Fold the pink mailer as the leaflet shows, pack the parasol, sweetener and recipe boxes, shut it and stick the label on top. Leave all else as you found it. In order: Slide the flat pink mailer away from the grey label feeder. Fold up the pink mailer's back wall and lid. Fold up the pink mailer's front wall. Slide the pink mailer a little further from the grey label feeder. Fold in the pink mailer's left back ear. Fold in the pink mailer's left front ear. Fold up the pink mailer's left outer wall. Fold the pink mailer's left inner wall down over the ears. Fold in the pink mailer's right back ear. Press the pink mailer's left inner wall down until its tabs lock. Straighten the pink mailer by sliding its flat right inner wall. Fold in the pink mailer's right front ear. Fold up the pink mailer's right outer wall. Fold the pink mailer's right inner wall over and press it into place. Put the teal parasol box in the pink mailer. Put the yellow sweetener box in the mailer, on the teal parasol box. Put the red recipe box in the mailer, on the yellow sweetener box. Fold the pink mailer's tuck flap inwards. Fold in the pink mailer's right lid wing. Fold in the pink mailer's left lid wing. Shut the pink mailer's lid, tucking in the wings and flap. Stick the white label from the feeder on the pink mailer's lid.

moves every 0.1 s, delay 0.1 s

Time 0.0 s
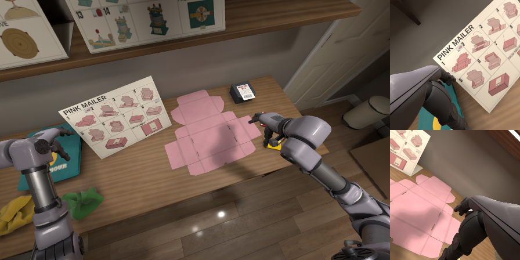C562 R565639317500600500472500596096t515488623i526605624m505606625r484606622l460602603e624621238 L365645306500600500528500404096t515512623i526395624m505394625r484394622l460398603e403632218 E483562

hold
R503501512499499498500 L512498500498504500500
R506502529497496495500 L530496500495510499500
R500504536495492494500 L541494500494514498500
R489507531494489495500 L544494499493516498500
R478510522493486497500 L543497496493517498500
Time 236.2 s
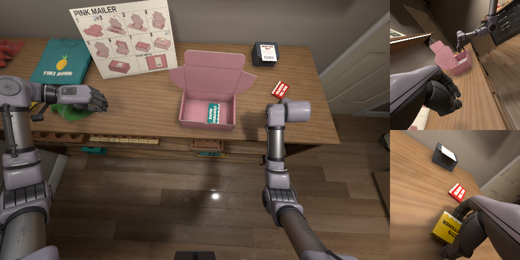C568 R596662333500600499554500584070t515505625i524590626m505589625r485589622l463588609e570644238 L403631322525597507407526474005t515463624i521443626m505443626r488442622l470442610e379615240 E500569

Rt500499500i500499500
Rt500502500m500498500r500498500l501497500
Rt500505500i500496500m500495500r500495500l501494500
Ri500496500m500495500l501494500
Rt500505500i500496500m500495500r500495500l501494500
Rt500504500i500496500m500495500r500495500l501494500
Rt500504500i500496500m500495500r500495500l501494500
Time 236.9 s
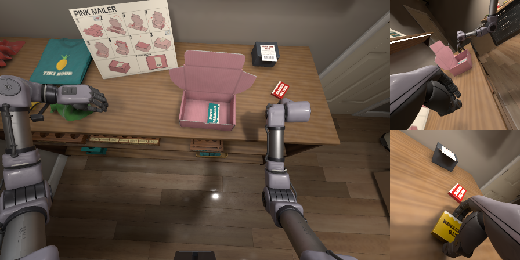C568 R597662333500600500554500584058t515510624i524584626m505583625r486583622l465581609e570644237 L403631322525597507407526475005t515463624i521443626m505443626r488442622l470442610e379615240 E500569

Rt500499500i500495500m500501500r500495500l501494500
Ri500495500m500501500r500501500l501494500
Rt500502500i500500499m500499500r500500499l500501500
Rt500511499i500498499m500496499r500499500
Rt501519498i500494499m500494499
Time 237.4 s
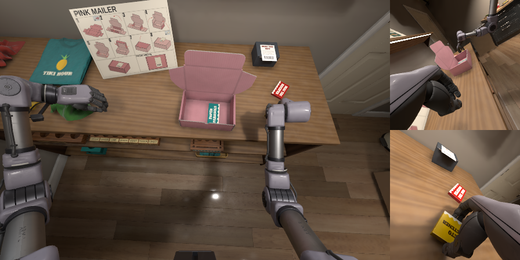C568 R597662333500600500554500584057t515509624i523580625m505582625r486581621l467573609e570644237 L403631322525597507407526475005t515463624i521443626m505443626r488442622l470442610e379615240 E500569

Rt501522497i499490499m500494499r500497500
hold
Rt501521497i499488499m500492499l500498500
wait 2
R499479500500499500500
R498460499500496500500
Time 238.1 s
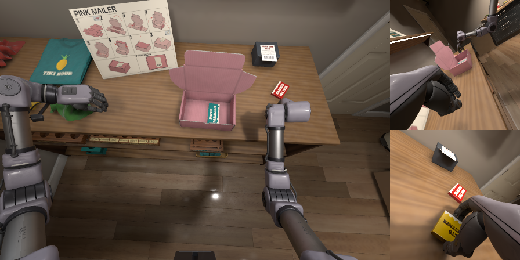C568 R596662332500600499554500584053t515512624i523580625m505580626r486580622l466574609e570644237 L403631322525597507407526474005t515463624i521443626m505443626r488442622l470442610e379615240 E500569

R496460497500489500500
R493476494500483500500
R491486492500481500500
R490491493500480501500
R490494494499481501500
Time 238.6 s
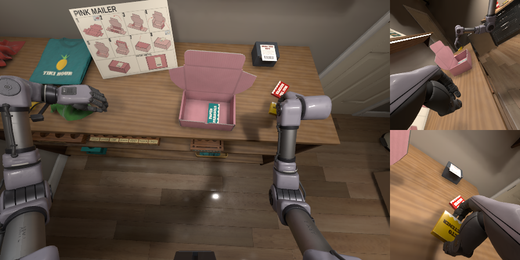C568 R593647330501600500532500595053t515512624i523580625m505580626r486580622l466574609e576642239 L403631322525597507407526474005t515463624i521443626m505443626r488442622l470442610e379615240 E500569

R491495493500480500500
R491495493500480501500
R491495492500480501500
R491495493500481501500
R490496493500481500500
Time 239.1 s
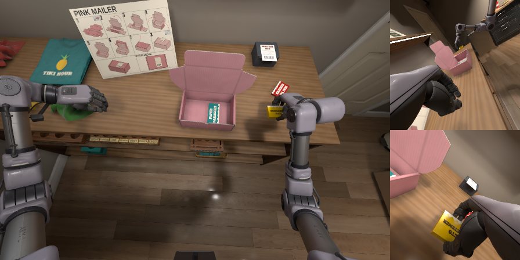C568 R588645326500600500493500600053t515512624i523580625m505580626r486580622l466574609e587639234 L403631322525597507407526475005t515463624i521443626m505443626r488442622l470442610e379615240 E500569

R491496493500481500500
R491496493500480501500
R491495493500480501500
R491495493500481501500
R491495494499481500500
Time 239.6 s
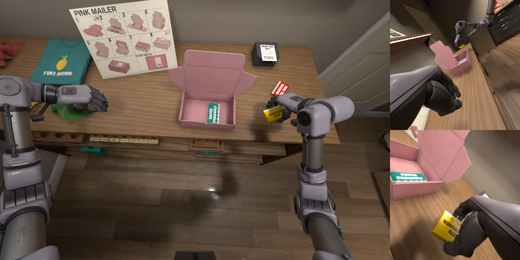C568 R583643323501600500462500593053t515512624i523580625m505580626r486580622l466574609e594637232 L403631322525597507407526475005t515463624i521443626m505443626r488442622l470442610e379615240 E500569

R491495494499481500500
R490495494500480501500
R489496494500481501500
R488496495500481500500
R485496497500481500500
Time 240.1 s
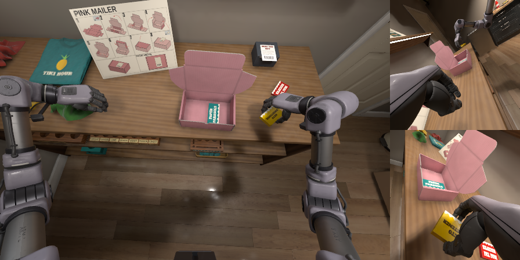C568 R577640319501600500430501571053t515512624i523580625m505580626r486580622l466574609e598633234 L403631322525597507407526474005t515463624i521443626m505443626r488442622l470442610e379615240 E500569

R482495500500481501500
R478495503500481501500
R471496508499480500500
R466496511500481500500
R464496512502482502500
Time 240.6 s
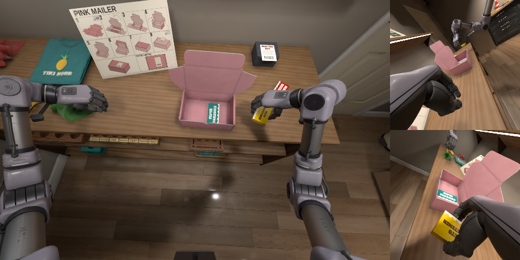C568 R566638321500600500411500545053t515512624i523580625m505580626r486580622l466574609e589634244 L403632322525597507407526475005t515463624i521443626m505443626r488442622l470442610e379615240 E500569

R465496511503482504500
R464497511504484506500
R459497512506487507500
R453499511505492506500
R449502510503496504500
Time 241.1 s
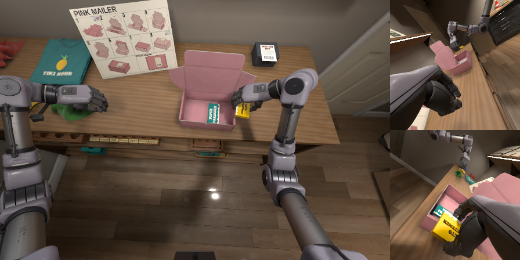C568 R542637328490599507402488517053t515512624i523580625m505580626r486580622l466574609e564634256 L403632322525597507407526475005t515463624i521443626m505443626r488442622l470442610e379615240 E500569

R447506509
R448512508500500498500
R459526507496498493500
R472539504494495489500
R487536502495496491500
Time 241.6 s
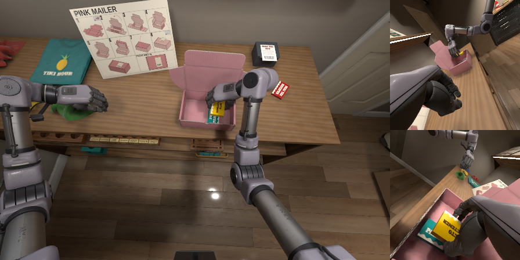C568 R521645332494600503401493514053t515512624i523580625m505580626r486580622l466574609e541632258 L403631322525597507407526474005t515463624i521443626m505443626r488442622l470442610e379615240 E500569

R496526500498498496500
R501520500
R501518500500499499500
R500511500
R500503500500500500500
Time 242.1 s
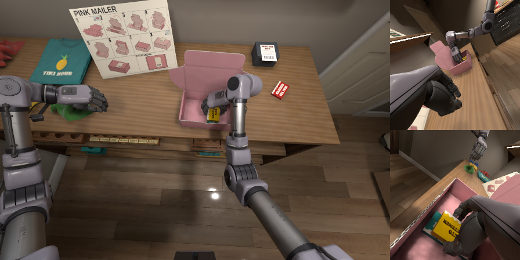C568 R519658332500600500401500511053t515512624i523580625m505580626r486580622l466574609e536632257 L403631322525597507407526475005t515463624i521443626m505443626r488442622l470442610e379615240 E500569

R501500500
hold
Rt501516499i500492500m500494499
Rt500506500i500497500m500498500r500499500
Rt500499500i500501500m500501500r500501500
Rl500501500
Ri500501500m500501500r500501500l500502500
Rt500499500i500501500m500501500r500501500
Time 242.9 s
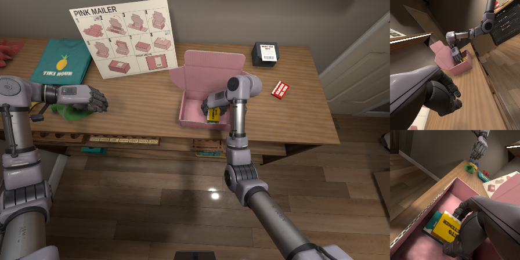C568 R519658332500600500401500511057t515510624i524582625m505582626r486581622l466575609e536632257 L403631322525597507407526474005t515463624i521443626m505443626r488442622l470442610e379615240 E500569

Rt500497500i500503500m500503500r500503500l499504500
Rt500494500i501506500m500506500r499506500l498507500
Rt500496500i500505500l498510500
Rt500499500l499506501
hold
Rl500501500
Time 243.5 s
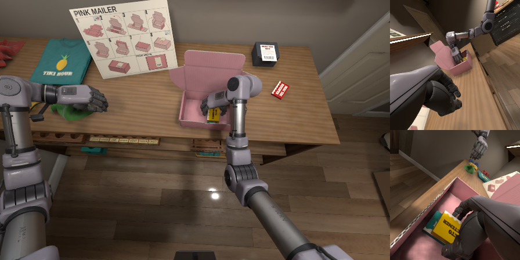C568 R519658332500600500401500511067t515506624i524587626m505588626r486587622l464586610e536632257 L403631322525597507407526475005t515463624i521443626m505443626r488442622l470442610e379615240 E500569

Rl500502500
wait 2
R502480499501501504500t500497500i500503500m500503500r500504500l499503499
R506460497501503508500t500493500i501507500m500507500r499507500l499506498
R516454495502504510500t500490500i501510500m500510500r499510500l498508497
R526461494502504511500t500491500i501508500m500508500r499508500l499507497
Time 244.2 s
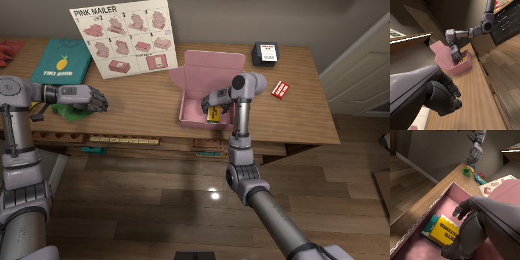C568 R520650331495600501401495513073t515503624i524591626m505591626r485591622l463591609e538632257 L403631322525597507407526475005t515463624i521443626m505443626r488442622l470442610e379615240 E500569

R537476492501502507500
R545486492
R548493492498501499500
R548496492497504497500
R544499491497508494500
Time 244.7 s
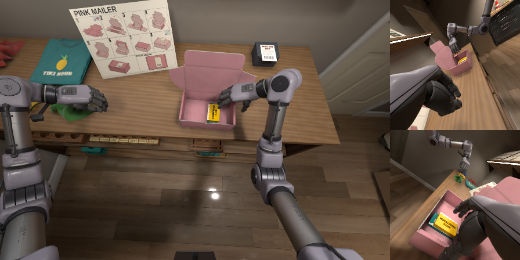C568 R539638327486599503402486516090t515494624i525599626m505599626r485599622l462596606e562634256 L403631322525597507407526474005t515463624i521443626m505443626r488442622l470442610e379615240 E500569

R540501489496512493500
R536502489496515494500
R535502490497516495500
R534502490499516496500
R533502490500517497500
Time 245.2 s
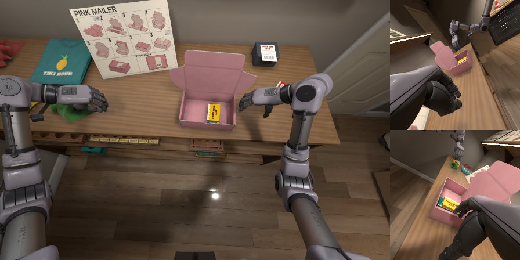C568 R560638322496600499408497538090t515494624i525599626m505599626r485599622l462596606e581634249 L403631322525597507407526474005t515463624i521443626m505443626r488442622l470442610e379615240 E500569

R534503489501518498500
R532502490501516498500
R520501494500510499500
R507500498
hold
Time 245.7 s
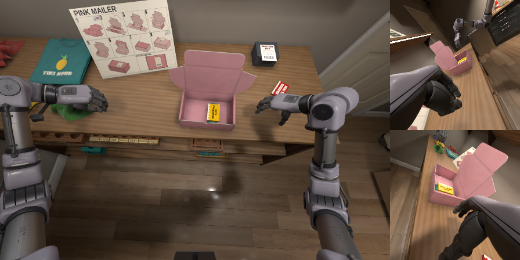C568 R576639317500600500421500562090t515494624i525599626m505599626r485599622l462596606e600631235 L403632322525596507407526474005t515463624i521443626m505443626r488442622l470442610e379615240 E500569

hold
hold
hold
B502496500
B509485499
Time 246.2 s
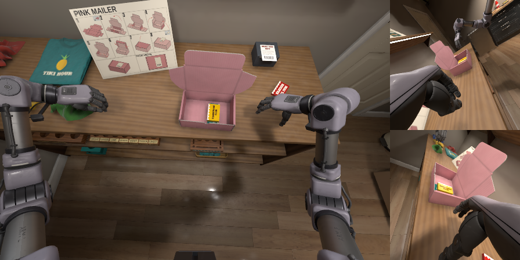C568 R576639317500600500421500562090t515494624i525599626m505599626r485599622l462596606e600631235 L403631322525597507407526474005t515463624i521443626m505443626r488442622l470442610e379615240 E500569

B518472499
B523463499
B524463499
B519470499
R499501500 B510485499
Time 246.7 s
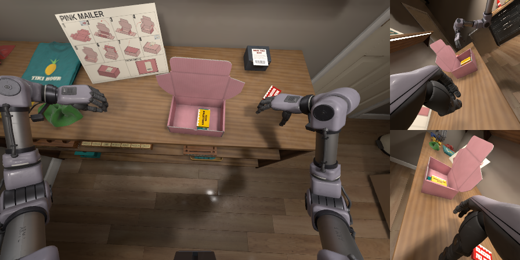C568 R576639317500600500421500562090t515494624i525599626m505599626r485599622l462596606e600631235 L403632322525597507407526475005t515463624i521443626m505443626r488442622l470442610e379615240 E500569

hold
hold
hold
hold
hold
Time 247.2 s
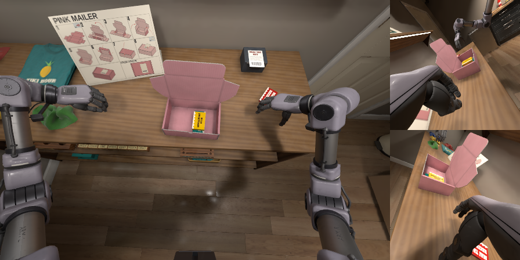C568 R576639317500600500421500562090t515494624i525599626m505599626r485599622l462596606e600631235 L403631322525597507407526475005t515463624i521443626m505443626r488442622l470442610e379615240 E500569

hold
R508506519
R516511539
R518513549
R519513549
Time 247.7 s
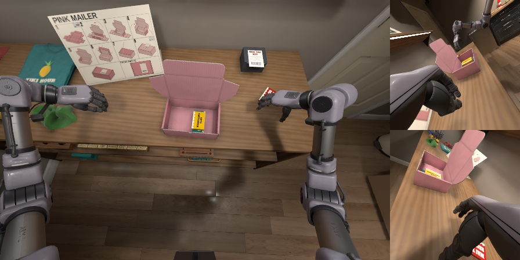C568 R579642325500600499421500562090t515494624i525599626m505599626r485599622l462596606e596631241 L403632322525597507407526474005t515463624i521443626m505443626r488442622l470442610e379615240 E500569

R520513547
R519513547501499499500
R518513546
R517512543
R512508529
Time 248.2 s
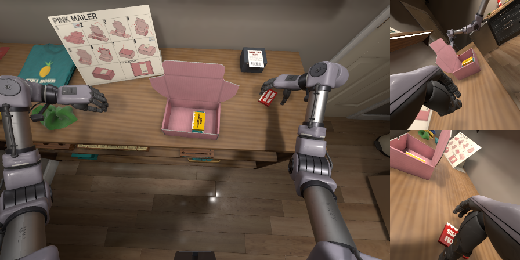C568 R590649352499600499421500561090t515494624i525599626m505599626r485599622l462596606e585614268 L403631322525597507407526475005t515463624i521443626m505443626r488442622l470442610e379615240 E500569

R505503513
hold
hold
hold
hold
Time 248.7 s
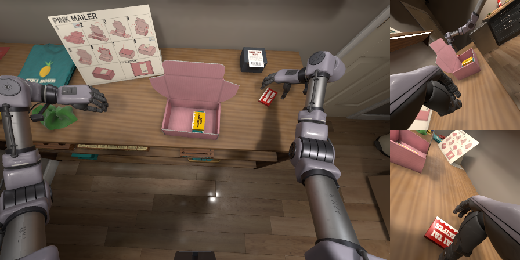C568 R593651357500600500421500561090t515494624i525599626m505599626r485599622l462596606e584610271 L403631322525597507407526475005t515463624i521443626m505443626r488442622l470442610e379615240 E500569

R500507500t500502500i500498500m500499500r500497500l501497501
R499515500t500505500i500495500m500496500r500495500l501495502
R499520500r500495500l501496502
R500520500t500504500i500496500m500496500r500495500
R500518500t500504500i500496500m500496500r500496500
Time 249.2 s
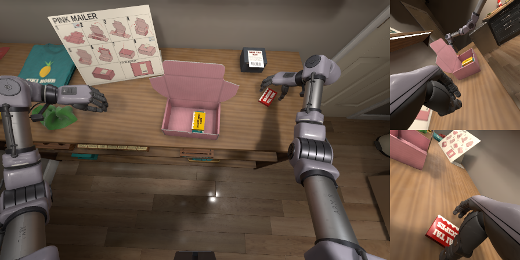C568 R592656357500600500421500561082t515498625i525594626m505596626r485595622l463590609e583611271 L403631322525597507407526474005t515463624i521443626m505443626r488442622l470442610e379615240 E500569

R500517500t500504500m500496500
R500512500t500505500m500499499
Rt500501500m500499500
Rt500503500i500498500m500499500
Rt500499500i500499500
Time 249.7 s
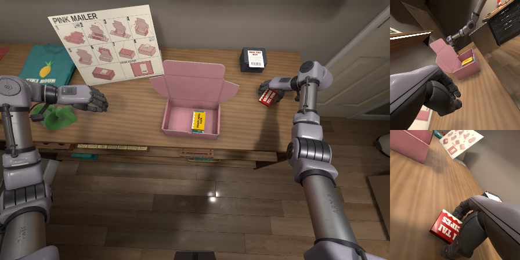C568 R592663357500600500421500561072t515504625i524590626m505591625r485591622l463590609e582611272 L403631322525597507407526475005t515463624i521443626m505443626r488442622l470442610e379615240 E500569

Rt500501500m500498500r500498500l501496501
Rt500504500i500497500m500495500r500495500l502493501
Ri500496500m500495500r500495500
Rt500504500i500496500m500495500r500495500l501496500
Rt500504500i500496500m500495500r500495500l501497500
Rt500504500i500496500m500495500r500495500l501496500
Rt500504500i500495500m500495500r500495500
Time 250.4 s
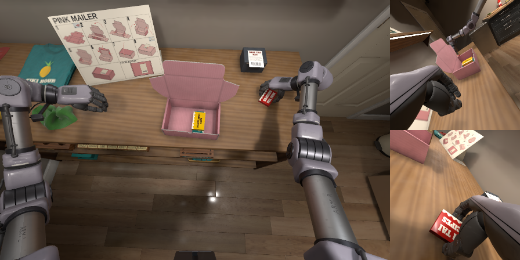C568 R592663357500600500421500561061t515509625i524585626m505585625r486584622l465582610e582611271 L403631322525597507407526475005t515463624i521443626m505443626r488442622l470442610e379615240 E500569

Rt500504500i500495500m500495500r500495500l501497500
Rt500499500i500499500m500495500r500501500l501497500
Rt500501500m500501500r500499500
Rt500509500i500496500m500499500
Rt501518498i499492499m500498499r500498500
Rt501522497i499489499m500495499r500497500
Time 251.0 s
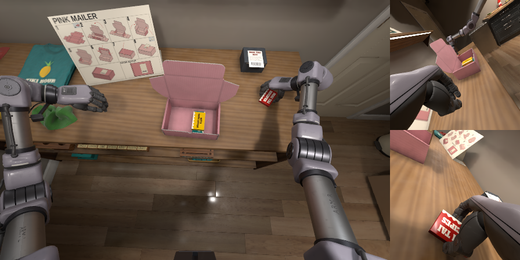C568 R592663357500600500421500561055t515511625i524581626m505581625r486581622l466576610e582611272 L403631322525597507407526475005t515463624i521443626m505443626r488442622l470442610e379615240 E500569

Rt501520497
Rt501521497i499488499m500492499l500498500
Rt501520497
Rm500493499
R500497499r500496499
R499479498
R498460495
R493459482
R487471467
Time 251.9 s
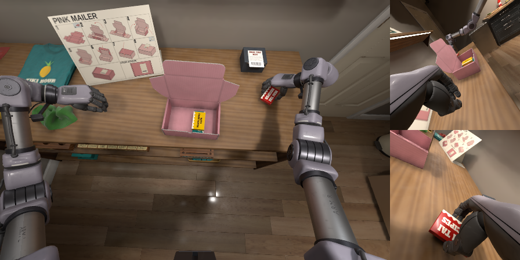C568 R592654356500600500421500561053t515513625i524580626m505581625r486580621l466575610e583612270 L403631322525597507407526475005t515463624i521443626m505443626r488442622l470442610e379615240 E500569

R482484455
R480488451
R479489450
R479489450
R480489450499501501500
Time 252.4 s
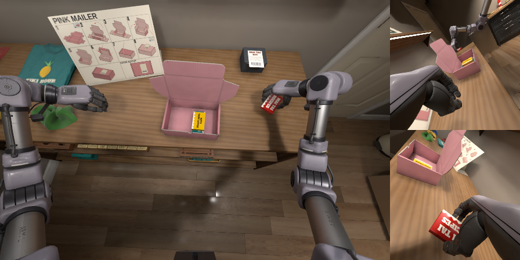C568 R583644335501600501421500561053t515513625i524580626m505581625r486580621l466575610e591628250 L403631322525597507407526475005t515463624i521443626m505443626r488442622l470442610e379615240 E500569

R481490452
R487494469
R494497487
hold
hold
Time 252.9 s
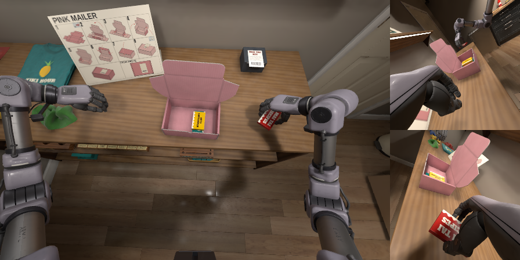C568 R575640316501600500422500562053t515513625i524580626m505581625r486580621l466575610e600632234 L403631322525597507407526474005t515463624i521443626m505443626r488442622l470442610e379615240 E500569

B499501500
B495508500
B488520500
B481532501
B477538501
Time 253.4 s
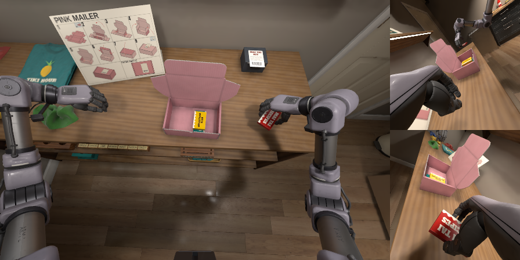C568 R576639316500600500421500562053t515513625i524580626m505581625r486580621l466575610e598632233 L403632322525596507407526475005t515463624i521443626m505443626r488442622l470442610e377615239 E500569

B479535501
B485524500
B494510500
hold
hold
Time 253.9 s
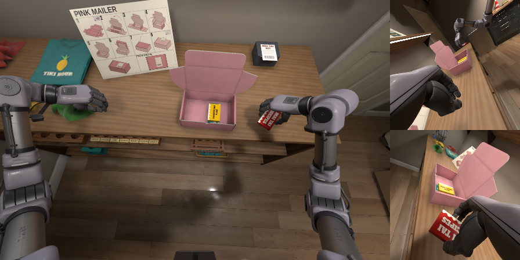C568 R575640316500600500421500562053t515513625i524580626m505581625r486580621l466575610e600632234 L402631322525597507407526474005t515463624i521443626m505443626r488442622l470442610e380615240 E500569

hold
hold
hold
hold
R487498505500493500500
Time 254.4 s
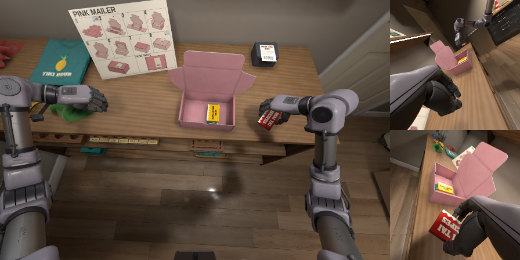C568 R575640316500600500421500562053t515513625i524580626m505581625r486580621l466575610e600632234 L403631322525597507407526475005t515463624i521443626m505443626r488442622l470442610e379615240 E500569

R473497509500485500500
R465496512500481500500
R466496512500482500500
R468496511502483502500
R468496511504483504500
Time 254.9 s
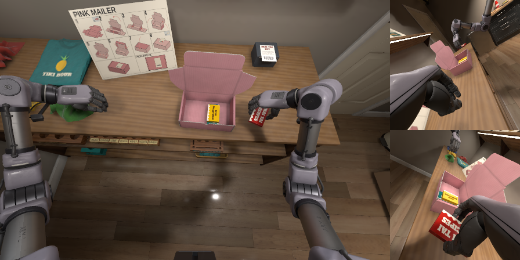C568 R563638320500600500409500542053t515513625i523580626m505581625r486580621l466575610e583635246 L403631322525597507407526475005t515463624i521443626m505443626r488442622l470442610e379615240 E500569

R467496511505485506500
R462497511505486507500
R456499510504491506500
R452501510503496505500
R449502509502499503500
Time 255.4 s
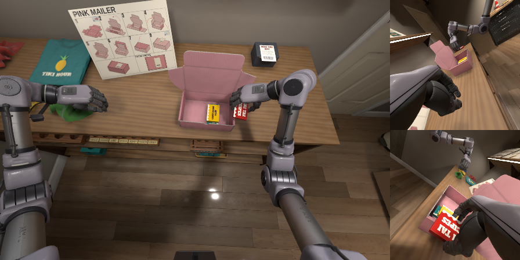C568 R544637326490599507402489517053t515513625i523580626m505581625r486580621l466575610e566634255 L403631322525597507407526475005t515463624i521443626m505443626r488442622l470442610e379615240 E500569

R451506508
R457518506499499495500
R466530505497498491500
R481529503496497492500
R493523501497497494500
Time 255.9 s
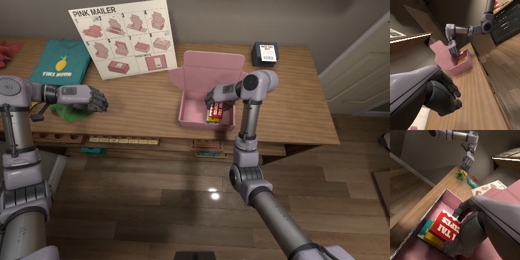C568 R520644330493600506401492515053t515513625i523580626m505581625r486580621l466575610e539633257 L403631322525597507407526475005t515463624i521443626m505443626r488442622l470442610e379615240 E500569

R500518501497497496500
R500517500497498497500
R500511500
R500504500500499499500
hold
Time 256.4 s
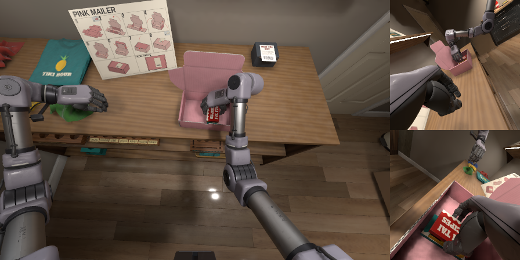C568 R518654331500600500401500511053t515513625i523580626m505581625r486580621l466575610e535632257 L403631322525597507407526475005t515463624i521443626m505443626r488442622l470442610e379615240 E500569

hold
hold
Rt500521497r500497500
Rt500511499i500494499m500497499r500499500
Rt501500500i500499500m500499500r500499500
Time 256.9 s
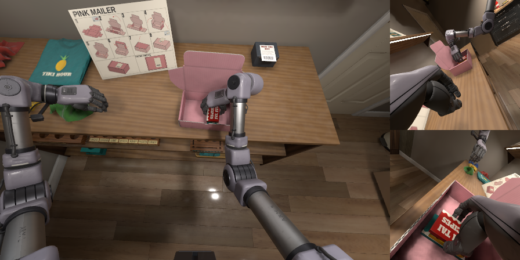C568 R519654331500600500401500510053t515513625i524580626m505581625r486581622l466575610e535632257 L403631322525597507407526474005t515463624i521443626m505443626r488442622l470442610e379615240 E500569

Rt500499500i500501500m500501500r500501500l500501500
hold
Rt500501500i500501500m500501500r500502500l500502500
Rt500499500i500501500m500502500l500502500
Rt500496500i501505500m500505500r500505500l499505500
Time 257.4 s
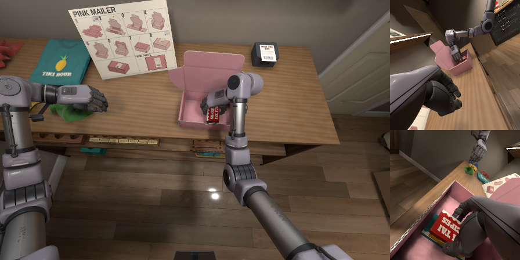C568 R519654331500600500401500510057t515510625i524582626m505582625r486582622l466576610e535632257 L403631322525597507407526474005t515463624i521443626m505443626r488442622l470442610e379615240 E500569

Rt500492500i501507500m500507500r499507500l498511500
Rt500495500l498511499
hold
hold
Rl499503499
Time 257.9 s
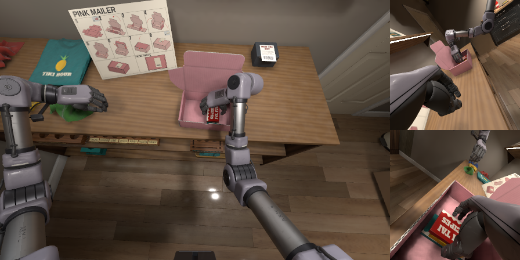C568 R519654331500600500401500510070t515504625i524589626m505589625r485589622l464586610e535632257 L403631322525597507407526475005t515463624i521443626m505443626r488442622l470442610e379615240 E500569

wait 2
R504478498502503507500
R510458495503506514500
R523456489503506514500
R534467482500505510500
R542477477498505505500
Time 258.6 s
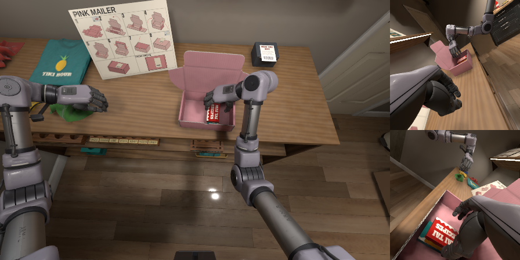C568 R523641329486599505402486516070t515504625i524589626m505589625r485589622l464587610e544634256 L403631322525597507407526475005t515463624i521443626m505443626r488442622l470442610e379615240 E500569

R547483476498505501500
R548486475498506500500
R549487475499507501500
R549487475500508503500
R549487475501508504500
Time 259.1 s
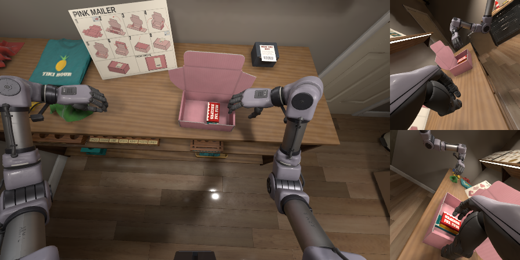C568 R546631317483598505405482527070t515504625i524589626m505589625r485589622l464587610e578637247 L403631322525597507407526475005t515463624i521443626m505443626r488442622l470442610e379615240 E500569

R545488476502508505500
R540489478502507506500
R530492484501506505500
R516495492
hold
